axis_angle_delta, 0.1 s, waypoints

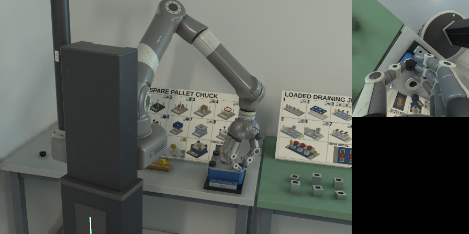R 366 -287 850, -6 5 -100, -73 68 7, 22, tips 0 -24 176, 30 17 177, 0 22 179, -30 18 177. Base. Camera -1125 -732 1575, 85 41 -34, 44 -90 3

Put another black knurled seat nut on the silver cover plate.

position: 0.0 0.0 0.0; rotation: -0.01 0.00 -1.00 2.6; gripper: 0.8; thumb: 0.0 0.4 -0.1; index: 0.0 0.0 0.0; middle: 0.0 -0.7 -0.2; ring: 0.0 0.1 0.0
base: 0.0 0.0 0.0
